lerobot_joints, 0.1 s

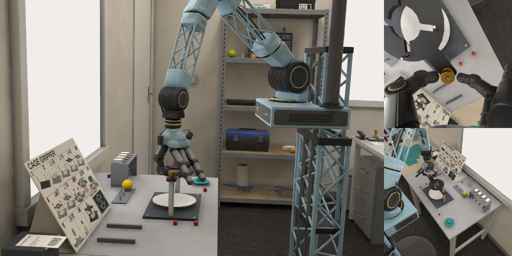R joints -24 44 12 116 -23 23 -79, 540 329 158, 1 0 -100, -69 72 -1, 37, tips 0 -31 158, 30 125 157, 0 29 160, -30 125 157. Torso joints 651. Base. Camera 515 1873 574, -3 -99 -15, -100 2 3
{"j1.pos": -24.4, "j2.pos": 43.6, "j3.pos": 12.3, "j4.pos": 115.6, "j5.pos": -23.0, "j6.pos": 22.8, "j7.pos": -79.0, "grip.pos": 24, "thumb_x.pos": 0.0, "thumb_y.pos": -31.2, "thumb_z.pos": 158.0, "index_x.pos": 30.3, "index_y.pos": 125.0, "index_z.pos": 156.7, "middle_x.pos": 0.0, "middle_y.pos": 29.1, "middle_z.pos": 159.7, "ring_x.pos": -30.3, "ring_y.pos": 124.9, "ring_z.pos": 156.6, "t1.pos": 651.2, "forward.pos": 0.0, "left.pos": 0.0, "turn_left.pos": 0.0}

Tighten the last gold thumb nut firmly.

{"j1.pos": -24.4, "j2.pos": 43.7, "j3.pos": 12.3, "j4.pos": 115.6, "j5.pos": -23.0, "j6.pos": 22.8, "j7.pos": -79.0, "grip.pos": 24, "thumb_x.pos": 0.0, "thumb_y.pos": -30.9, "thumb_z.pos": 157.3, "index_x.pos": 30.3, "index_y.pos": 124.9, "index_z.pos": 156.7, "middle_x.pos": 0.0, "middle_y.pos": 29.0, "middle_z.pos": 159.6, "ring_x.pos": -30.3, "ring_y.pos": 124.8, "ring_z.pos": 156.9, "t1.pos": 651.2, "forward.pos": 0.0, "left.pos": 0.0, "turn_left.pos": 0.0}
